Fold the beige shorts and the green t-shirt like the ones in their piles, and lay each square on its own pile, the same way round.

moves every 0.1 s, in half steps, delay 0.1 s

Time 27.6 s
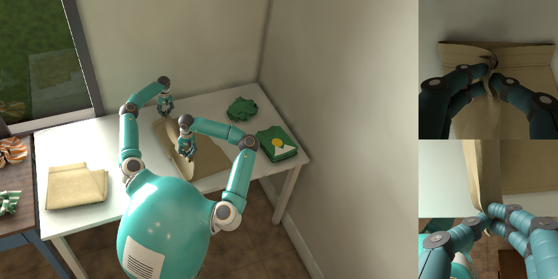C549 R492852527500600500592500539000t500495645i512508645m488508646e560797499 L457877625500600499592500540000t500510645i512493646m488492646e419814559

hold
hold
hold
hold
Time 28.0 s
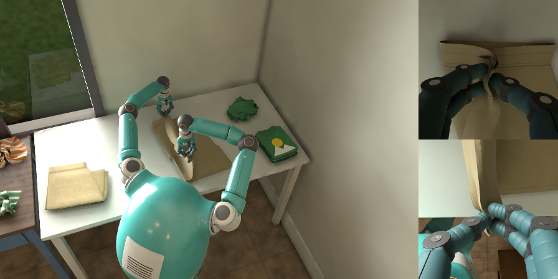C549 R491851526501600500592500539000t500495645i512508645m488508646e560797499 L456877624501600499592500540000t500510645i512493646m488492646e419814559

hold
hold
R500500500
hold
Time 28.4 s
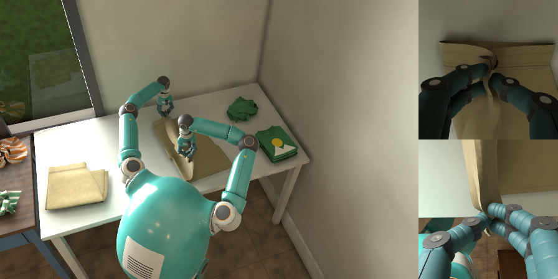C549 R491851526501600500592500539000t500495645i512508645m488508646e561797499 L456877624501600499592500540000t500510645i512493646m488492646e419814560

R504502501
R512502504 L502502500
R517504507 L504504501
R521506509 L506504503
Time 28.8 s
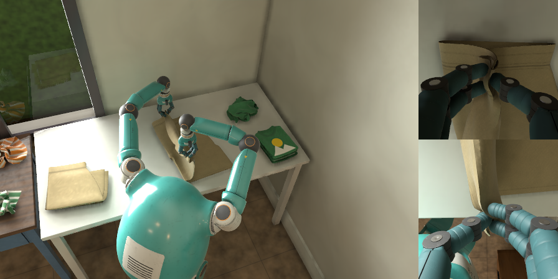C549 R493852527500600500592500539000t500495645i512508645m488508646e562797499 L456877624501600499592500540000t500510645i512493646m488492646e419814560

R523508510 L506504503
R526508512 L506506503
R530512513500498500500 L508508503
R536516516 L508508503500498500500
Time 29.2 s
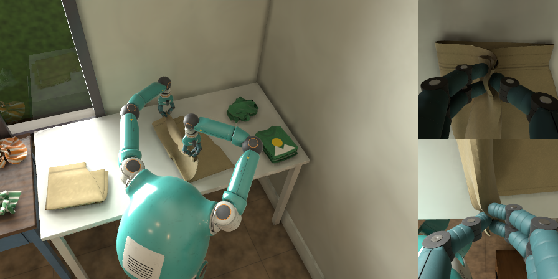C549 R498854529500600500592500540000t500495645i512508645m488508646e565799498 L458878625501600499592500540000t500510645i512492646m488492646e421815560

R540518518 L508508503
R544520519 L510510504
R546524519500498500500 L512512502
R549528522 L510512504
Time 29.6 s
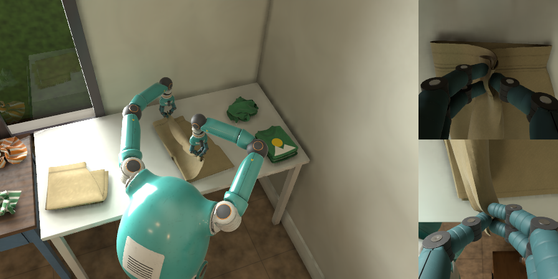C549 R507858533500600500591500540000t500495645i512508645m488508646e571802497 L460880626501600499591500541000t500510645i512493646m488492646e423816560

R549532522 L509512506502498500500
R549534522 L510514504
R547538522502498500500 L508516503
R545540521 L506516503
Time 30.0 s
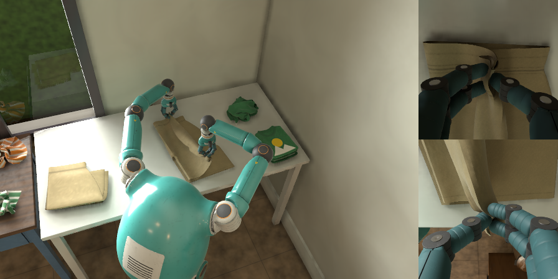C549 R517865538500600500591500541000t500495645i512508645m488508646e577807495 L462883626500600500591500542000t500510645i512493646m488492646e425818561

R544544519500500500500 L506516503
R542546519 L506516503
R538546518 L506514503
R536544516 L504514503
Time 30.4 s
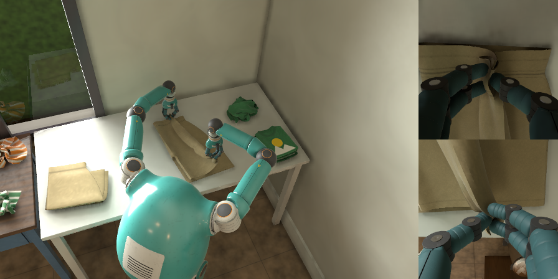C549 R526875542500600500591500542000t500495645i512507645m488508646e582813493 L463887627500600500591500541000t500510645i512492646m488492646e427820561

R532542513 L504512503
R526540512 L504512501
R521536509e507512497 L502512500
R519532507 L500512500
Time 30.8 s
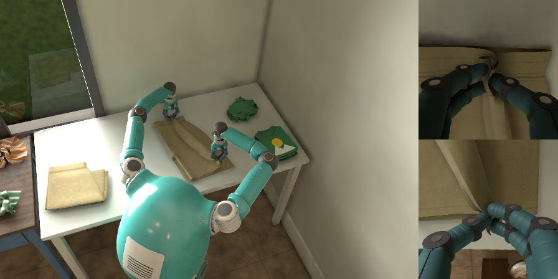C549 R533884545500600500591500542000t500495645i512507645m488508646e585819492 L464889627500600500591500542000t500510645i512492646m488492646e429822561

R515526506 L500508500
R514524504 L500506502
R512522504 L500506502
R510520504 L500504502
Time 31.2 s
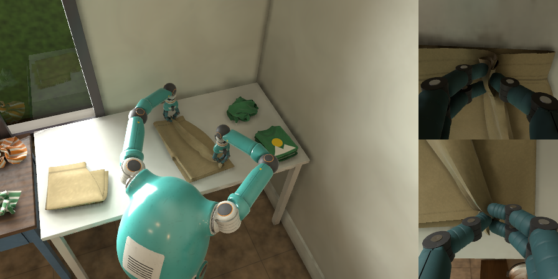C549 R536890547500600500591500542000t500495645i512507645m488508646e586821492 L464891627500600500591500541000t500510645i512492646m488493646e429823562

R508514503 L500504500
L500502500
hold
hold
hold
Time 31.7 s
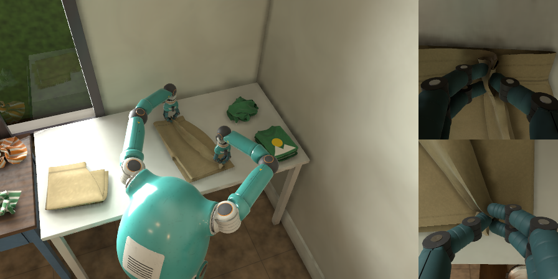C549 R537892547500600500591500542000t500495645i512507645m488508646e586823491 L464892627500600500591500542000t500510645i512492646m488493646e429824562

R501500496
R501502492 L498500502
R502502490 L498502502500500502500
R504502490
R503502492
